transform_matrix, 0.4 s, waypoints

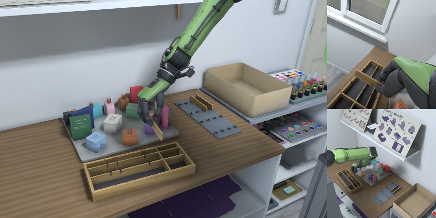R 315 -460 162, 6 21 -98, 99 9 8, 0, tips 15 39 123, 21 54 126, 4 53 124, -10 40 66. Base. Camera 605 319 662, -34 -81 -48, -93 38 2
matrix: -0.104 0.993 0.056 0.315 0.973 0.090 0.214 -0.460 0.207 0.076 -0.975 0.162; gripper: 0.000; thumb: 0.015 0.039 0.123; index: 0.021 0.054 0.126; middle: 0.004 0.053 0.124; ring: -0.010 0.040 0.066
base: 0.000 0.000 0.000

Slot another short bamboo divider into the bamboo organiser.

matrix: -0.099 0.993 0.069 0.340 0.973 0.082 0.216 -0.432 0.209 0.089 -0.974 0.179; thumb: 0.015 0.045 0.122; index: 0.021 0.052 0.125; middle: 0.005 0.049 0.122
